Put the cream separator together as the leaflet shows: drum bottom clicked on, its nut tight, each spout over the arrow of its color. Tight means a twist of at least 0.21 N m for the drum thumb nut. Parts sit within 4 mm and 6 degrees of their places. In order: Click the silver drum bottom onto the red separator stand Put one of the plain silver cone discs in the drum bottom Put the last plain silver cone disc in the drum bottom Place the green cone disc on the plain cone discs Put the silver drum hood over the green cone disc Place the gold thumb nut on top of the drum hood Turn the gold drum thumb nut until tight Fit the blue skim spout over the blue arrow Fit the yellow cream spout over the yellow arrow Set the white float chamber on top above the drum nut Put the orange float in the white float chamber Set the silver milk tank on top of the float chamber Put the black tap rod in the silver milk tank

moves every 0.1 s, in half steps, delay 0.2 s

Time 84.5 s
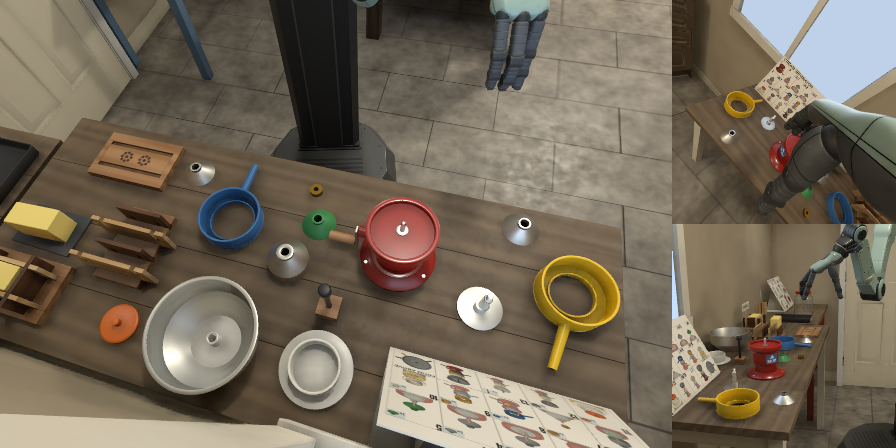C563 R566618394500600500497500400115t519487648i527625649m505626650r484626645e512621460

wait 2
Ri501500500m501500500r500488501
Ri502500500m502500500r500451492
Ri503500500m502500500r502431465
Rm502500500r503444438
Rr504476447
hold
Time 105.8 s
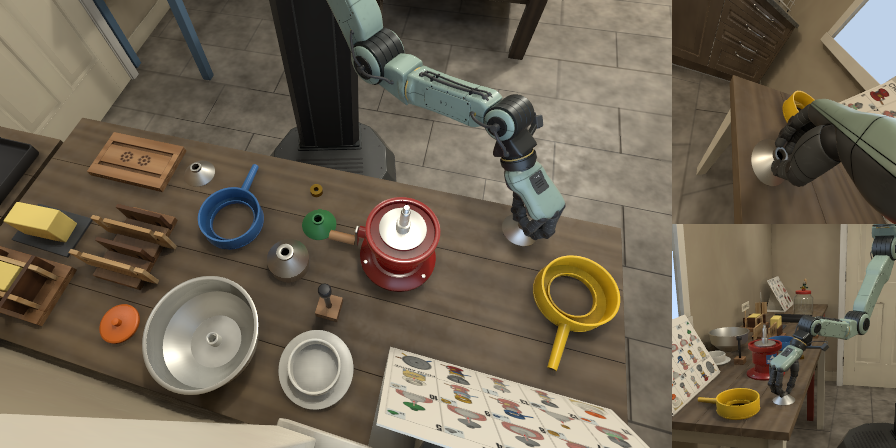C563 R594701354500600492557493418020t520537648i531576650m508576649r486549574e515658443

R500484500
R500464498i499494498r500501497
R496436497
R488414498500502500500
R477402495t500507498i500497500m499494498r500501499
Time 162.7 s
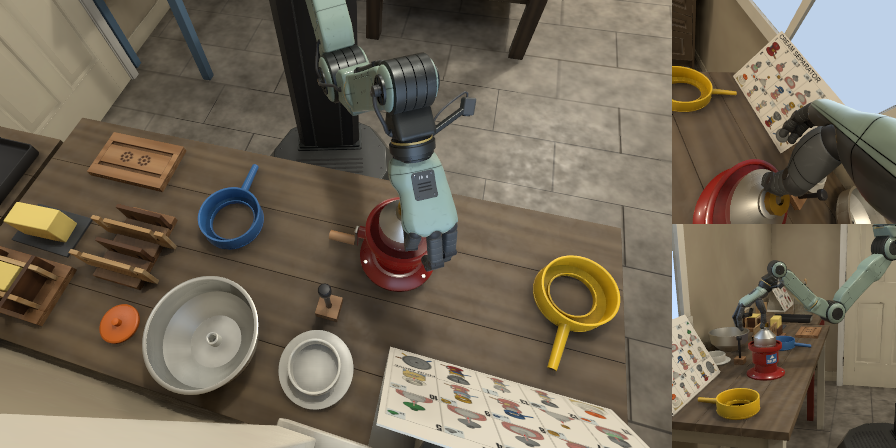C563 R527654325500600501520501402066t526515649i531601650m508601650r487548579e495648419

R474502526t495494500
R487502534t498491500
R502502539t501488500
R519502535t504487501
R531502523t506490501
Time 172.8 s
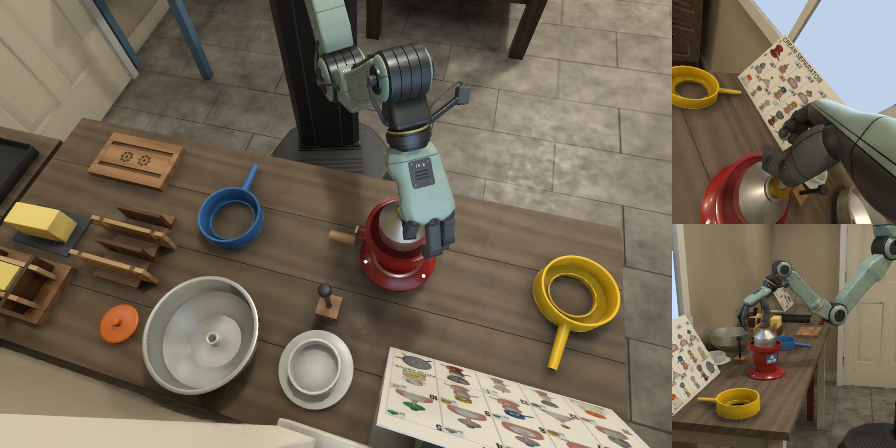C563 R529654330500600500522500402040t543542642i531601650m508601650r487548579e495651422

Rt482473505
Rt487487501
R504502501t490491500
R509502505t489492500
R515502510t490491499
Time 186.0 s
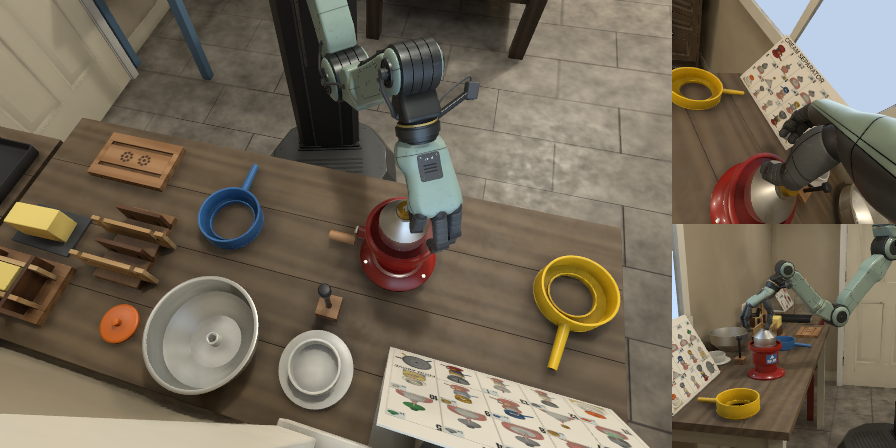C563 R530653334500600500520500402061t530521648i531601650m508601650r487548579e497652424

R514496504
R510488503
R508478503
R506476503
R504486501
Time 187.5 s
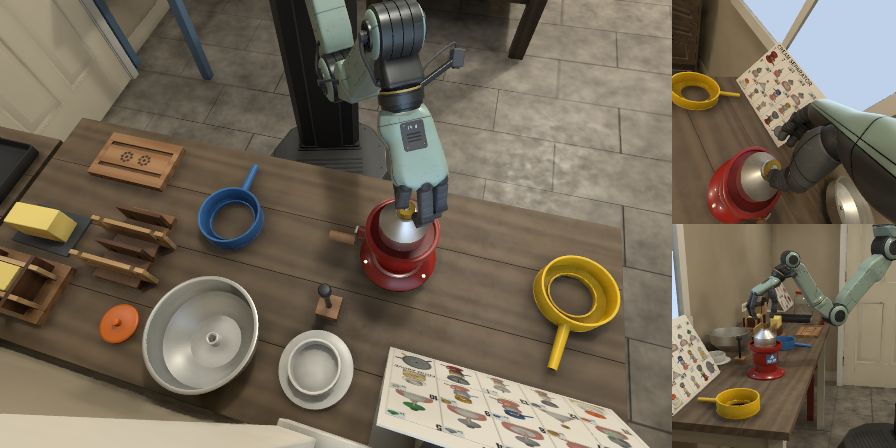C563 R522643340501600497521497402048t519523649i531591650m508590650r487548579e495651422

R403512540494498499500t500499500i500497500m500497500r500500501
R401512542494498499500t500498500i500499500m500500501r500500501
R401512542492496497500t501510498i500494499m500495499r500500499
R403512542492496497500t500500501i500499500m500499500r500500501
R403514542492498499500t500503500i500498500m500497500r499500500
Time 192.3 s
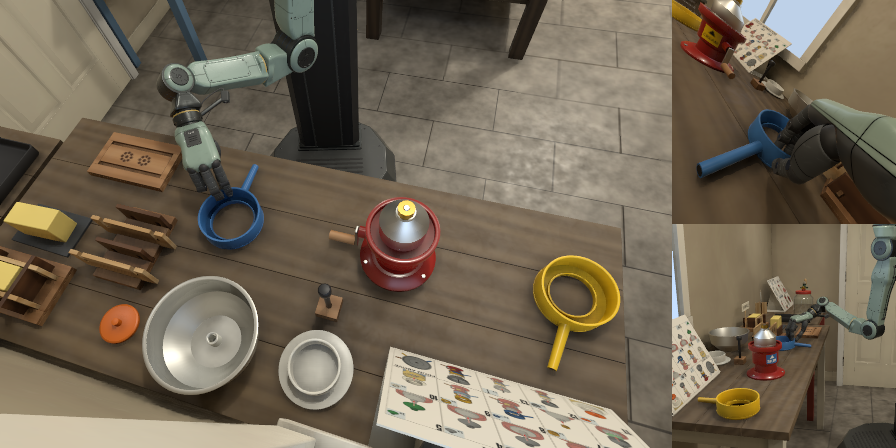C563 R418698384511594466528465411011t520540649i531569651m508571650r487548580e463678481

Rt500504500m500494500
Rt500505498i499496499m500498498
Rt501515494i498490497m499494495r500500497
Rt502524490i497486495m499489493r500500496
Rt503526490i497487495m499488494
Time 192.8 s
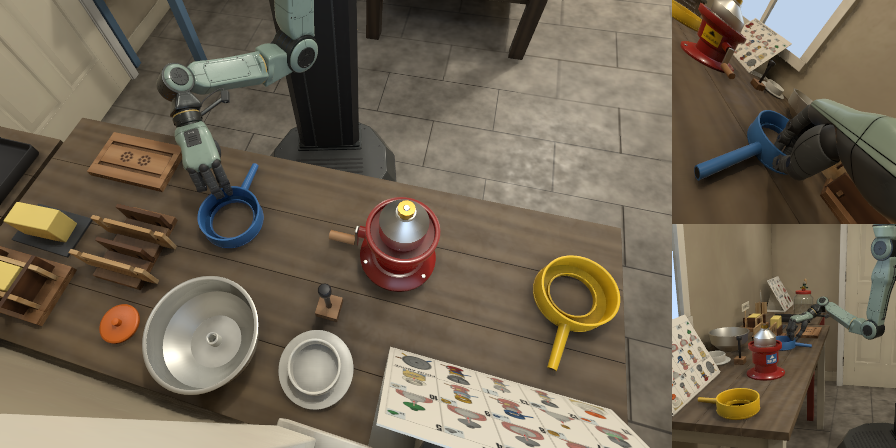C563 R418698384511594466528465411003t520544648i531566650m508566650r487548580e463678481

Rr500500497
R500488500r500500497
R500472500i498487495r500500497
R502448498500502500500t503524490r500501497
R508420497500504500500r500501497
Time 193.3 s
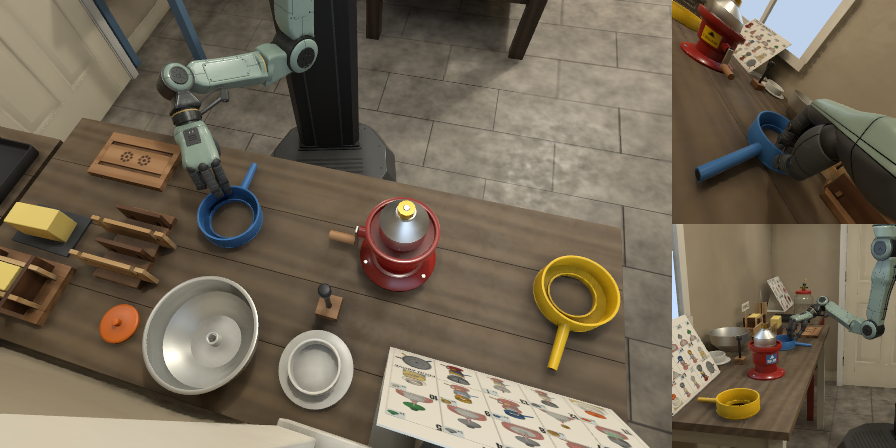C563 R418697384511594467528465411000t520546648i530565650m509565649r487549574e463678481

R518402490498504500500
R531400484498506500500r500501497
R543404480500508500500
R554410476500508500500
R565418471498512498500r500502499
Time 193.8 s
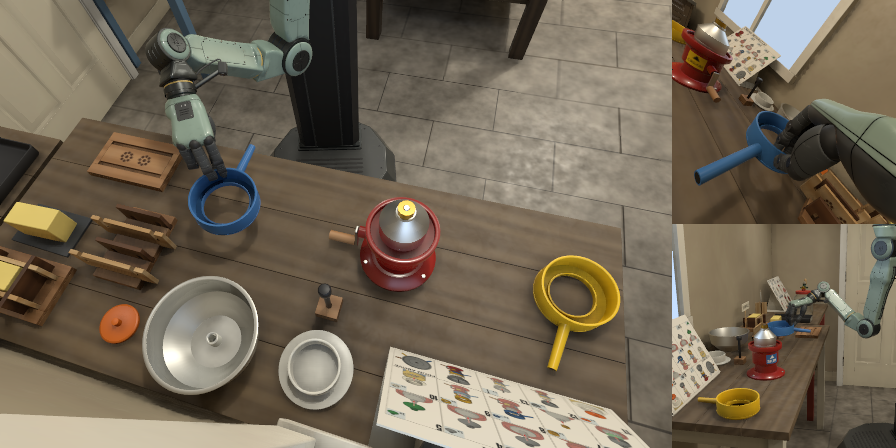C563 R423673381508594466524465409000t520546648i531564650m509565650r487550569e459677477

R573426468498514498500
R579436469498516500500
R581444470498516500500
R581452470498516498500
R579458471498518498500
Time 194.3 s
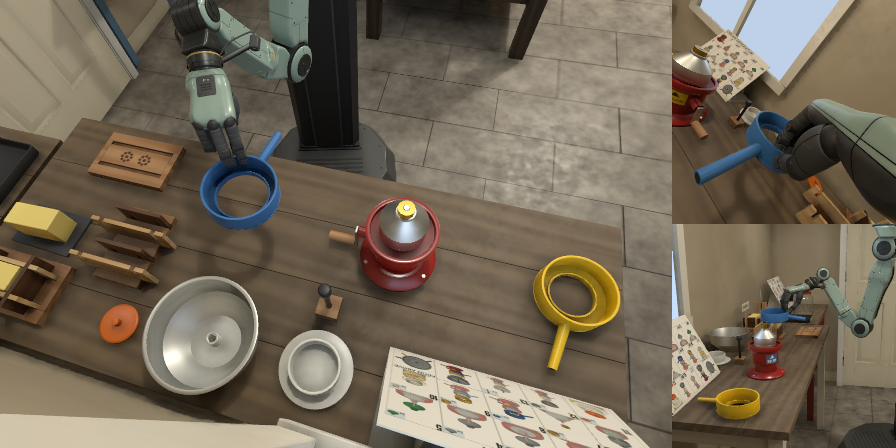C563 R442653373504594465511465407000t520546648i531564650m509565650r487552568e459676468

R578464475498518500500
R578470479498518500500
R576470479498518500500
R576474479500516500500
R578478479500516500500
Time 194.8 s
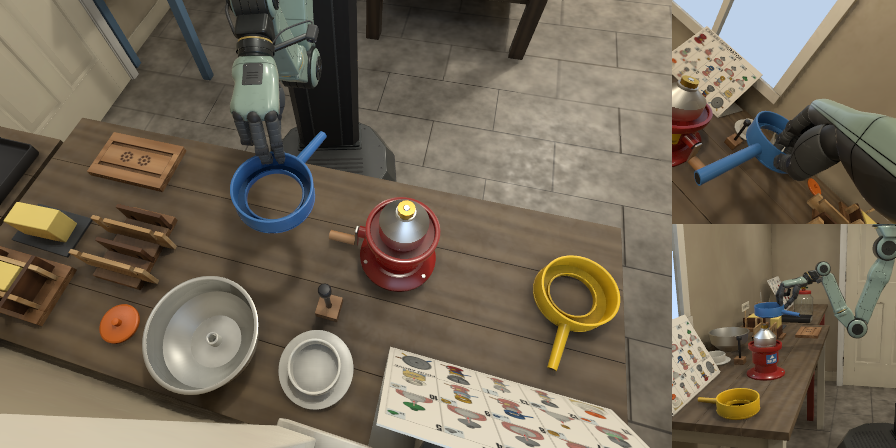C563 R464643366498594465494465407000t520546648i531564650m509565650r487552568e467674458

R580480481498518500500
R581480484498518500500
R585480484500518500500
R591482485500520500500
R599482484500520500500
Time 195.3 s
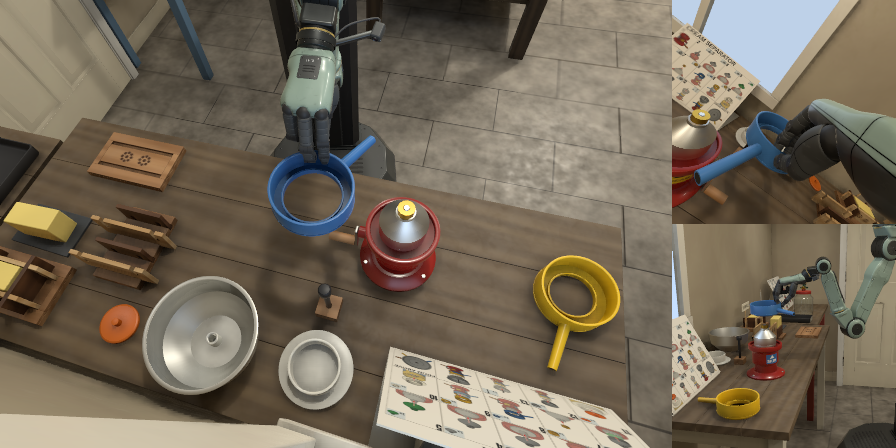C563 R486637360492594466478465409000t520546648i531564650m509565650r487552568e481670449

R605484487498520500500
R609484490498520500500t504524490i496486494
R606490491500518500500
R602500493500514500500
R589514497500510500500
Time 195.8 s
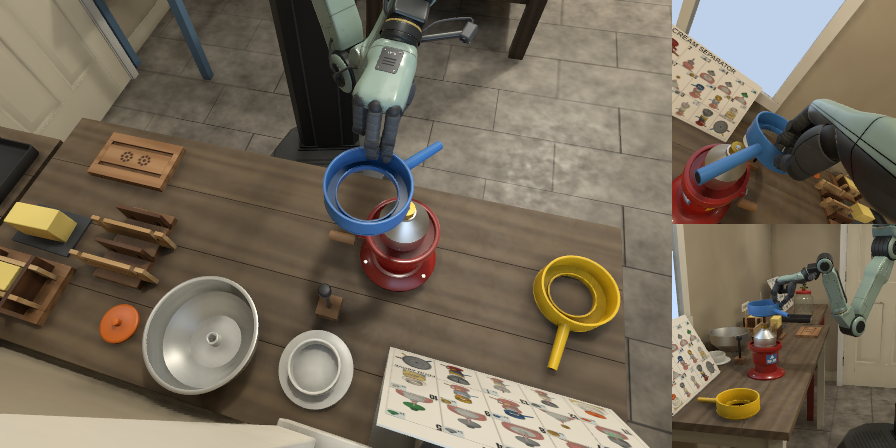C563 R514633357486594468461465415000t520546648i530564650m509565650r487552568e502663442

R557526498498506500500
R526530500
R506518501
R500504500500500498500
hold
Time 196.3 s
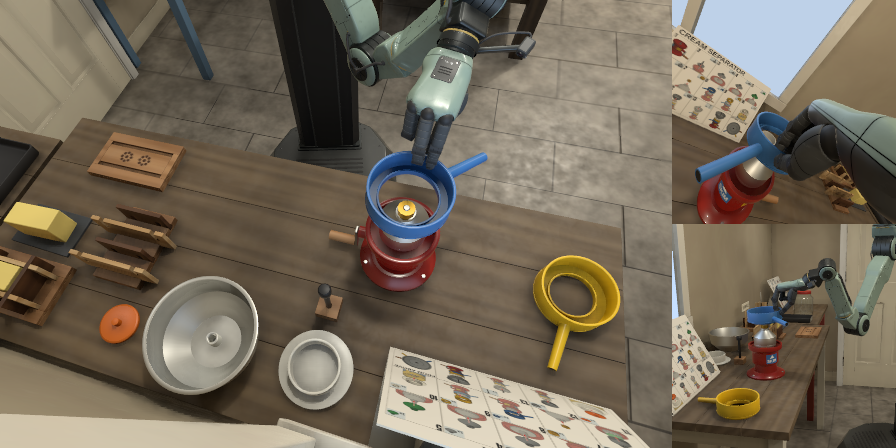C563 R531638356483593469454464418000t519546648i529565650m509565650r487552568e513659444

R500500500
R500502502
R500514502494502499500
R500528502488504496500
R500542502492504497500
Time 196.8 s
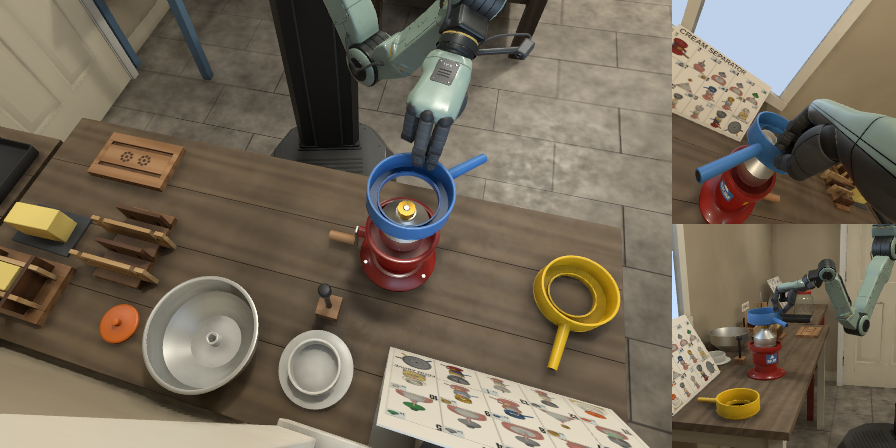C563 R531639356484593468454465419000t520546648i529565650m509565650r487552568e512660444

R500550500
R500554500
R500552500
R500550502
R500546502
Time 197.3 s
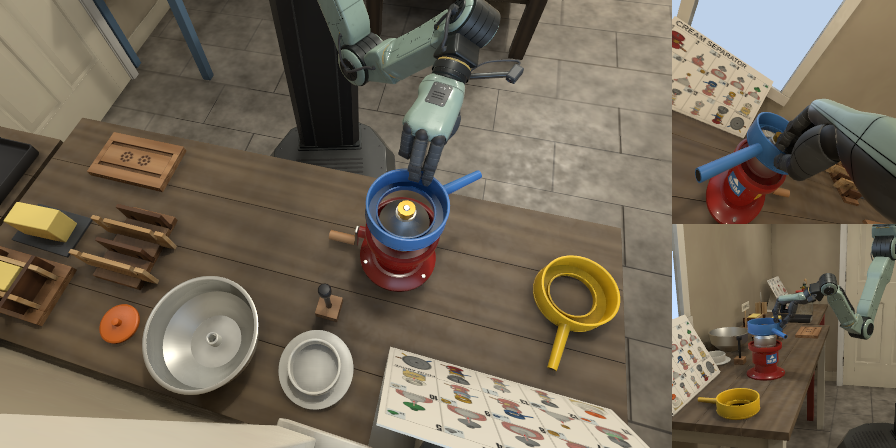C563 R531652356484592465451462421000t520546648i529565650m509565650r487552568e507665451

R500536500
R500526500
R498522500
R500520502
R500510500
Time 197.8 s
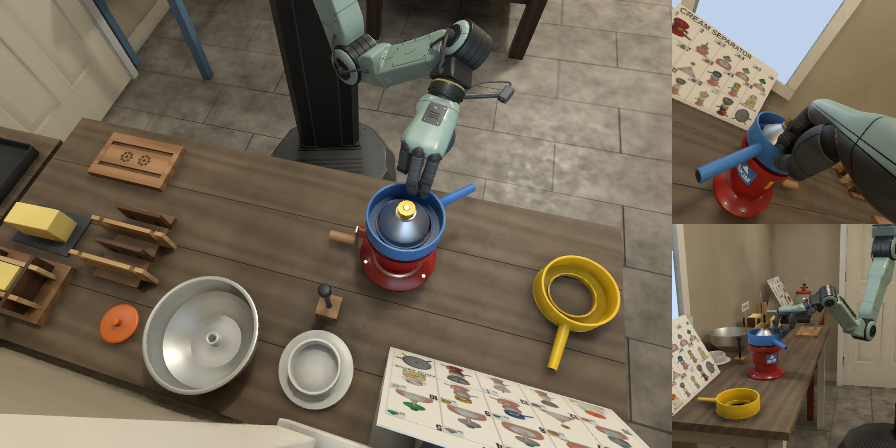C563 R531663356484592465451462421000t520546648i529565650m509565650r487552568e503668456

hold
Rt504523491i498485494
R500498502
hold
Rt504522491i497486494
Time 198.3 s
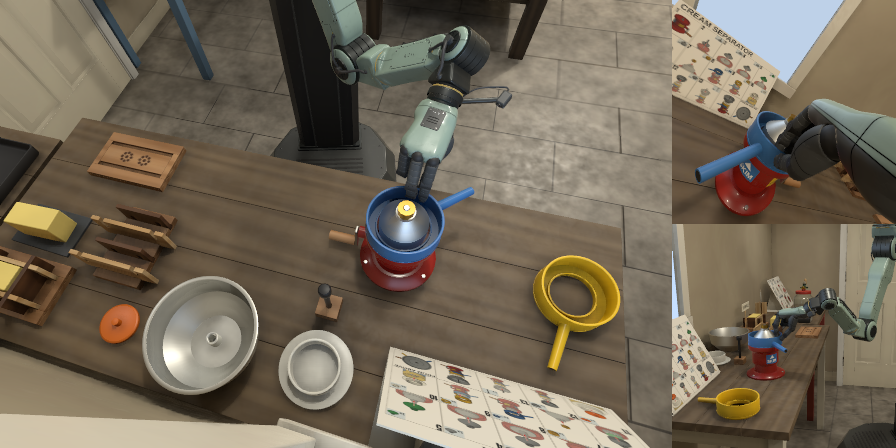C563 R531665356485592465451462421000t520546648i530564650m509565650r487552568e502669457

Rt502511496i499493497m499494497
Rt499500500i499500500m499500500
Rt500499500i500501500m500501500
R500500500
Ri500500499m500500499
Rt500499500i500501500m500501500
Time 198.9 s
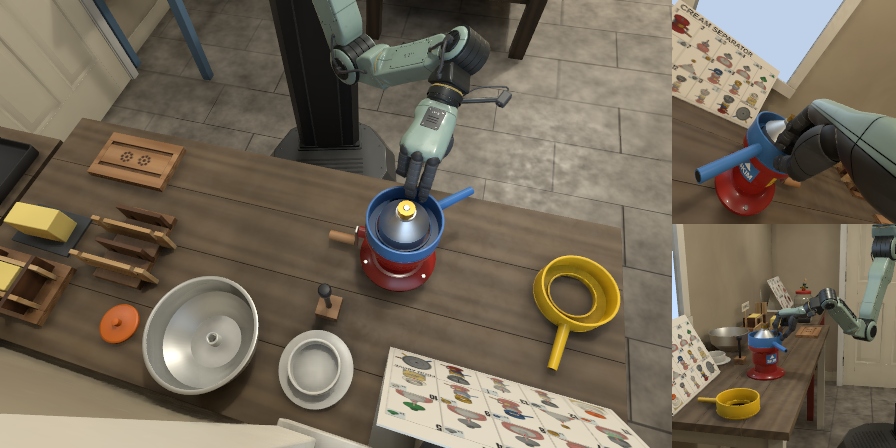C563 R531665356484592465451462421004t520544648i531566650m509567650r487552568e502669457

Rt500495500i500506500m500506500r500499501
Rt500489500i500513500m500511500r500498505
Rt500488501i500513500m500511500r500497508
Rt500491501i500509500m500508500r500497508
Rt500496500i500507500r500499506
Rt500499500i500506500m500503500r500500504
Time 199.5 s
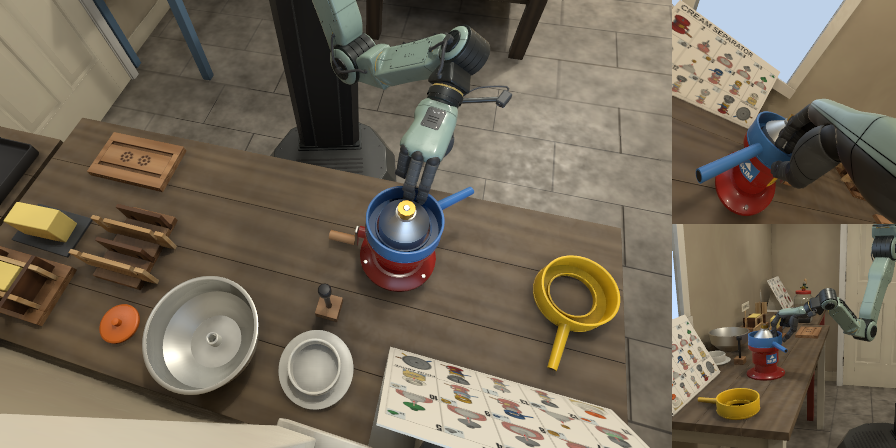C563 R531665356485592465452462421026t519532649i530577649m508579650r487549574e502669457

hold
Ri501505501
R498490498m499502501
R498472498
R500452500i500501501m500499500
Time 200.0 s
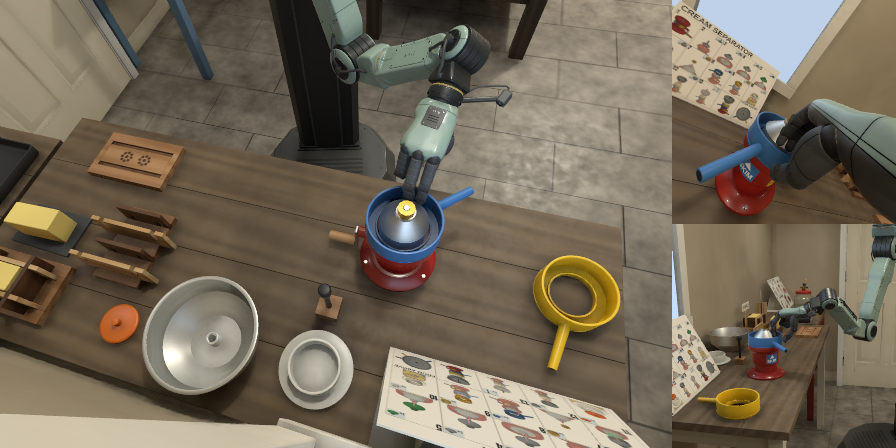C563 R531665356484592465452462421033t519530649i530581649m508582650r487549579e502669457

R500434500i500498500
R508430497500498500500i500497500
R520438491500492500500
R541458480502484502500
R561482471502474502500
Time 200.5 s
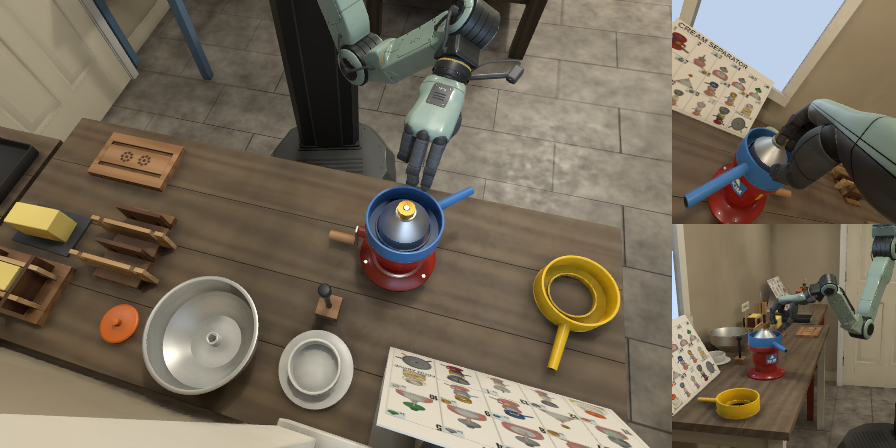C563 R532650355485592464453462421033t519530649i531582650m508582650r487549579e507665451

R569498468500466500500
R567506469500464500500
R559510472500464500500
R554512474500462498500
R554514474500462498500
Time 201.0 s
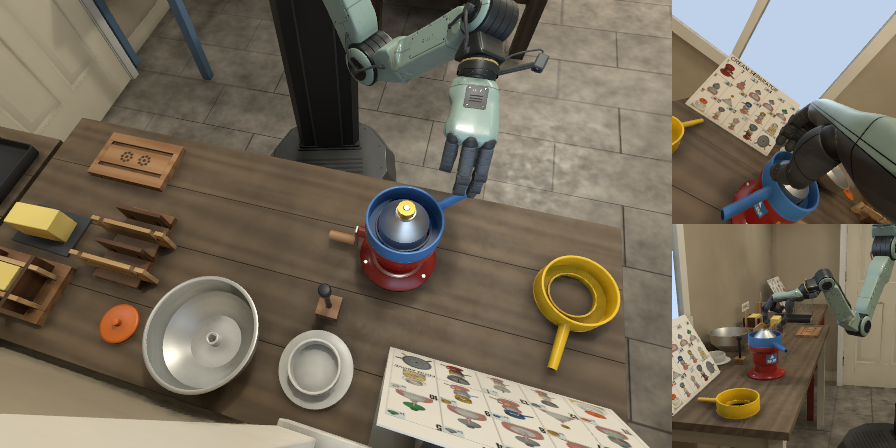C563 R549646347493593463477462410033t519530649i531582650m508582650r487549579e512661446

R552514475500464500500
R550514475500464500500
R550516475500462498500
R550520477500462498500
R548522477500464500500
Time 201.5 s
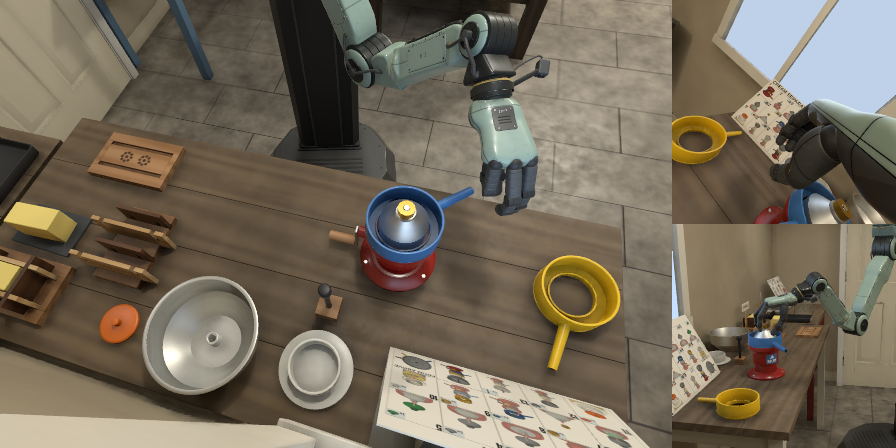C563 R564650340505593464509463407033t519530649i531582650m508582650r487549579e511659443

R550524475500464500500
R552526473500464498500
R555534472500464498500
R557540472500464498500
R557554472500464500500
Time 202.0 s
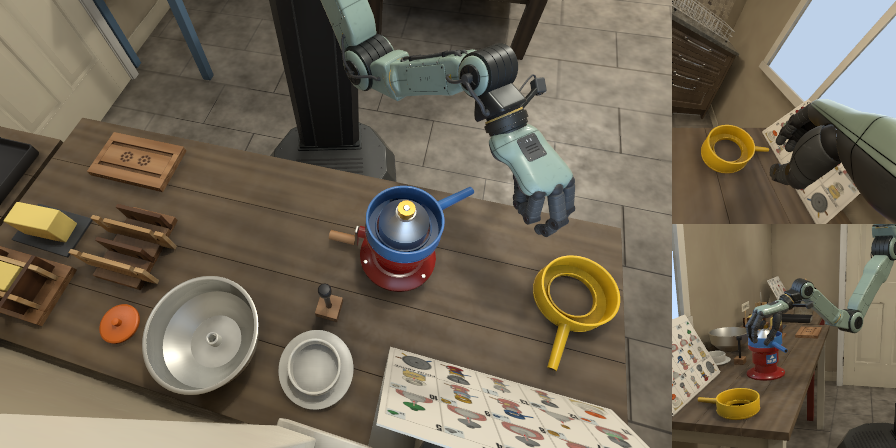C563 R579656333516594468540465416033t519530649i531582650m508582650r487549579e510656437

R557568472498466500500
R550580475498472498500
R537588481500480498500
R522580489500488498500
R508562497498492498500
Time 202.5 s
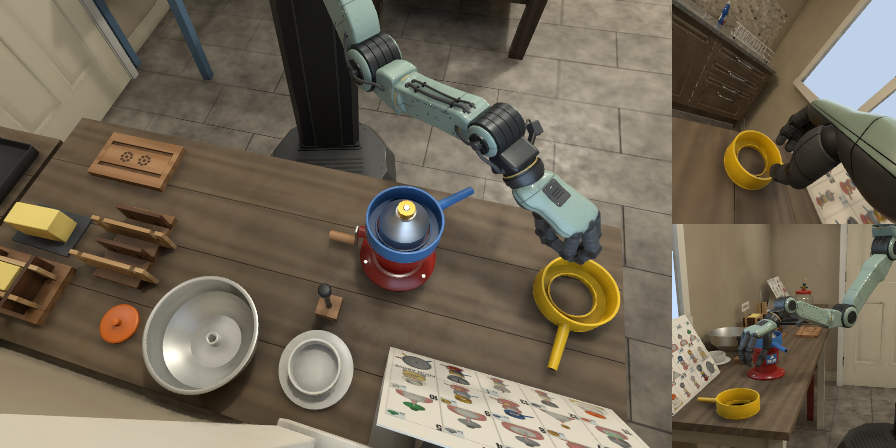C563 R595674326523594474564465432033t519530649i531582650m508581650r487549579e512650429

R502538500498496498500
R500518500
hold
hold
hold
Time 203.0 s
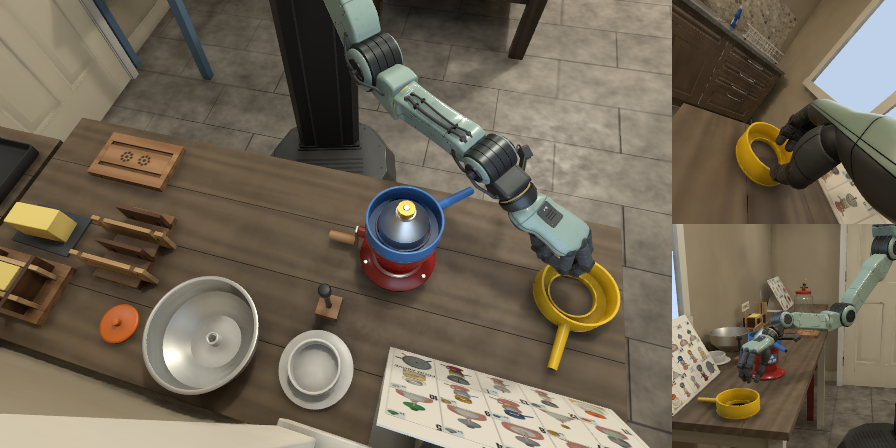C563 R597686325525594475567465435033t519530649i531582650m508581650r487549579e512648427

R500514502
R500530502
R500538502
R500538502
R500536502
R500530500
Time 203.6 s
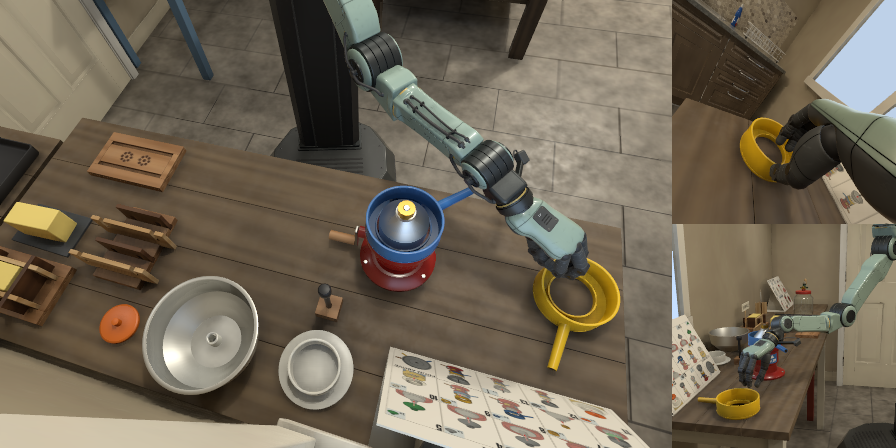C563 R597691325525594475567465435033t519530649i531582650m508581650r487549579e512648428

R500518500
hold
hold
hold
Rt500504500i500496500m500496500
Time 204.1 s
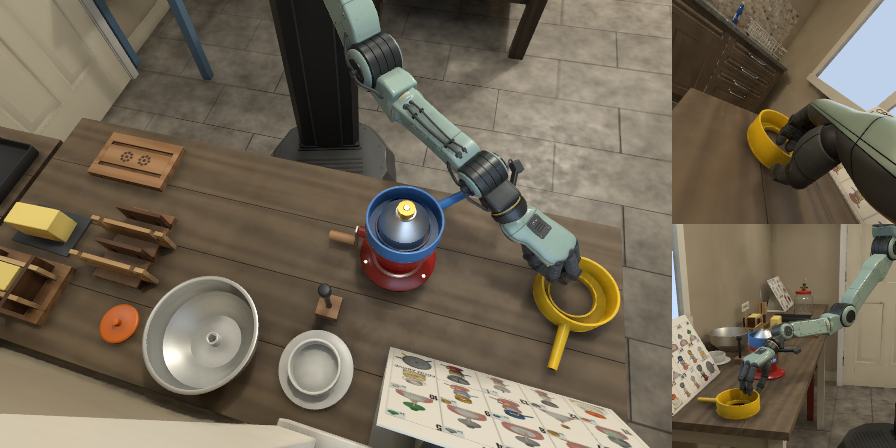C563 R597697325525594475567465435033t519530649i531582650m508581650r487549579e512648428

Rt500505500i500494500m500495500
Rt500505500i500494500m500495500
Rt500505500i500494500m500495500
Rt500505500i500494500m500495500
Rt500505500i500494500m500495500
Rt500505500i500494500m500495500
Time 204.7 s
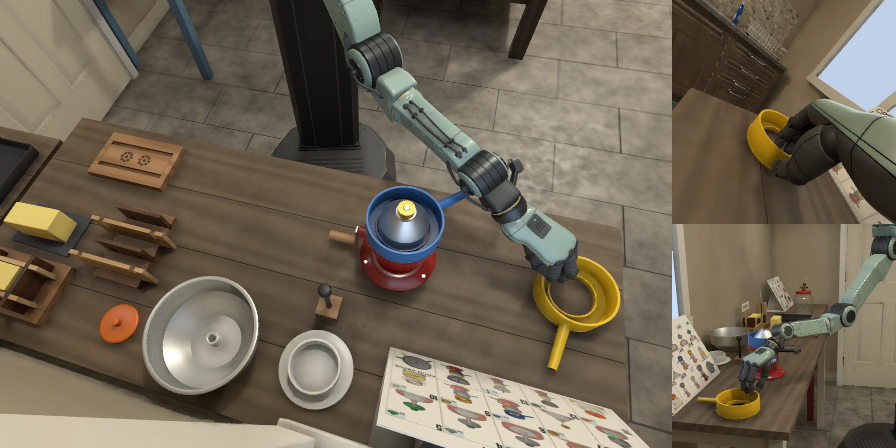C563 R597697325525594475567465435018t520537649i531574650m508574650r487549579e512648428

Rt500505500i500494500m500495500
Rt500505500i499497500m500495500
Rt500505500i499499499m500494500
Rt500501499i499496499m500499499
Rt501511496i499491497m499495497r500500499
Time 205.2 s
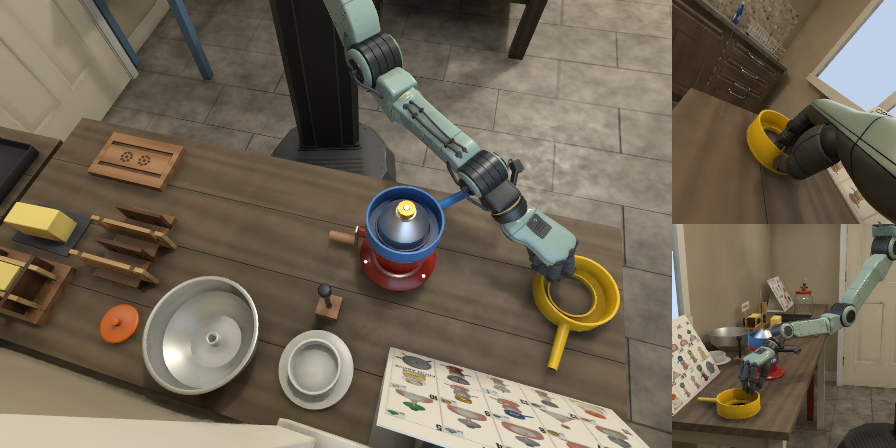C563 R597697325525594475567465435004t520544649i531567651m508567651r487549579e512648428

Rt502521492i498487496m499491495r500500496
Rt503528488i497485494m499487493
Rr500500496
Rt503527489i496485494r500500497
Rr500500497
Rr500501497
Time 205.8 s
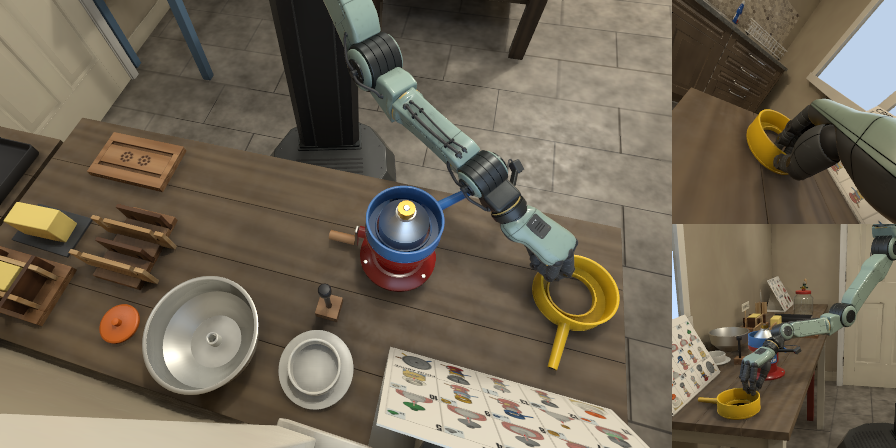C563 R597697325525594476567465435000t520546648i532565650m508565649r487549575e512648428

hold
R498490500r500501497
R498472500
R502446502r500501497
R505420507
R510404516500502500500
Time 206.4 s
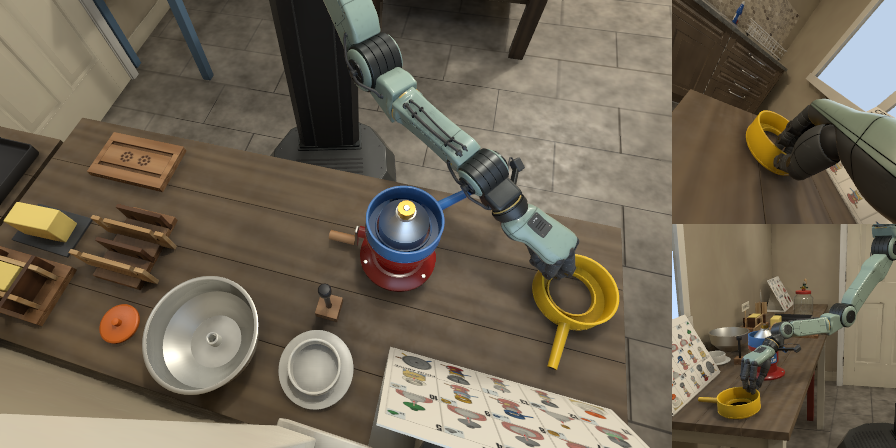C563 R597695325525594476567465435001t519545648i531565650m508566650r487550570e512649428

R514400526
R521402537500502500500
R529408549500502500500
R536416560498504500500
R541426567498504500500
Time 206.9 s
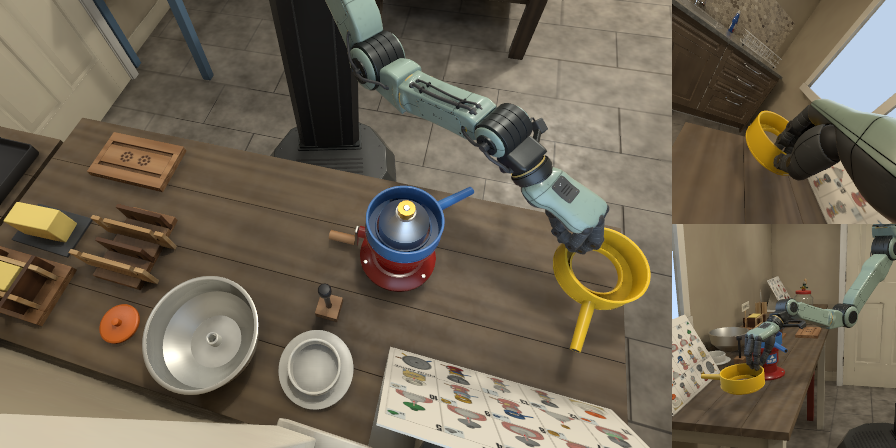C563 R600670331525594475566465434001t519546648i531565650m508565650r487551568e514649430

R544436573500504500500
R547442580500506500500
R548450584500506500500
R550456586500506500500
R552462588500506500500
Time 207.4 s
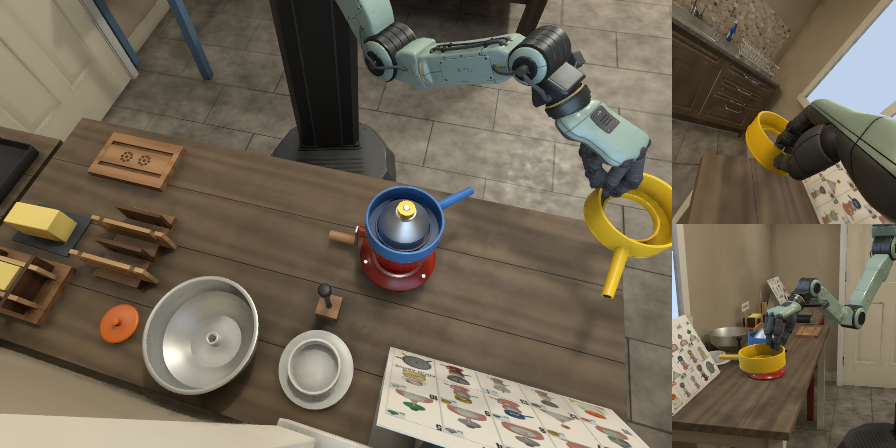C563 R611651349524594474563465431001t519546648i531565650m508566650r487551568e523649437

R553468591500506500500
R553474591500508500500
R553476591500508500500
R553476591500508500500
R553474591498508500500
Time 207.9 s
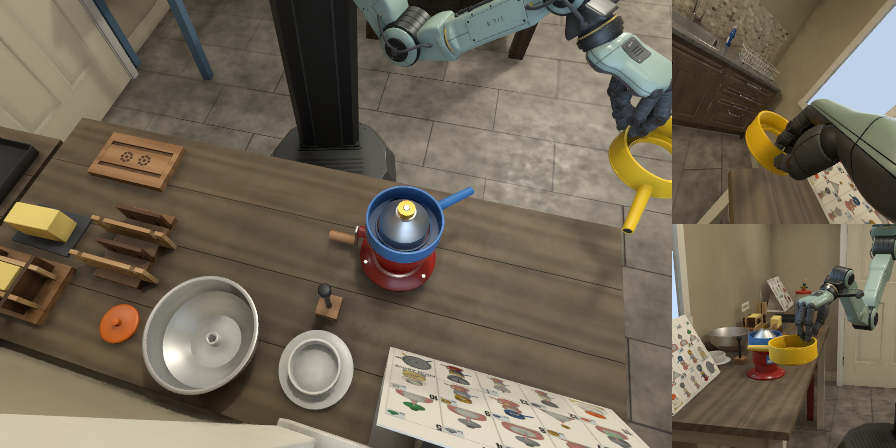C563 R625642374522594473558465427000t519546648i531565650m508566650r487551568e533648448

R553476591498506500500
R551476590500506502500
R551476590500506502500
R551476592498506500500
R553478591498506500500
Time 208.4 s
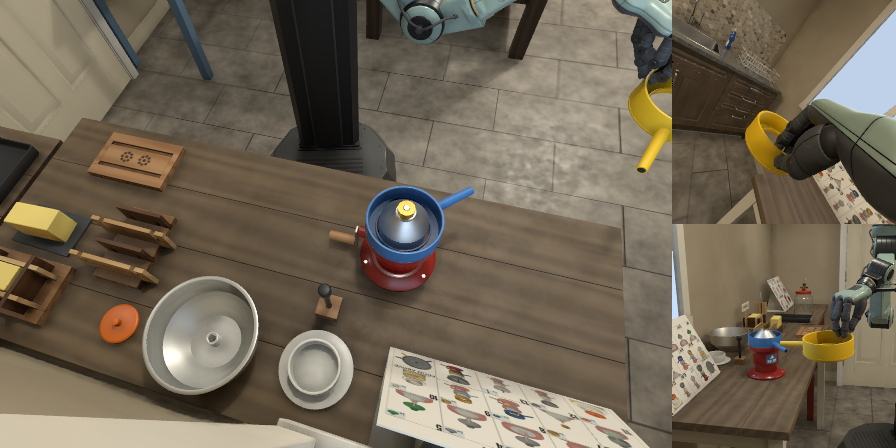C563 R640635399520594471553465423001t519546648i531565650m508566650r487551568e545644461

R553476591500506500500
R551476590500506500500
R551476590498506500500
R550484586498504498500
R545496581500504498500
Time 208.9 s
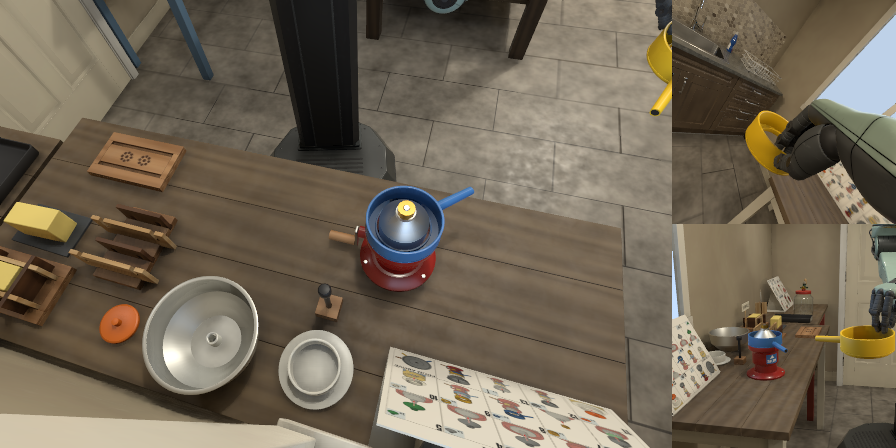C563 R654629424517594470548465419000t519546648i531565650m508566650r487551568e556635475

R533512562
R517526533
R506526511
hold
hold
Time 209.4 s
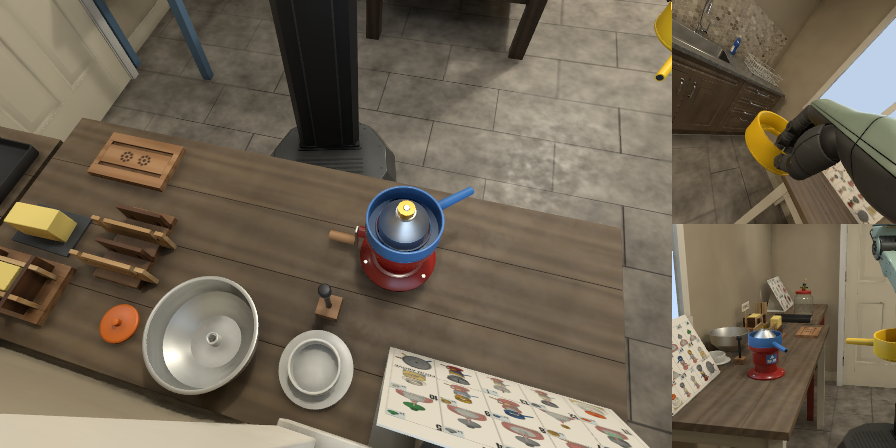C563 R665631442517594469545465418000t519546648i531565650m508566650r487551568e562628486

hold
hold
B500500498
B500500494
B500500487
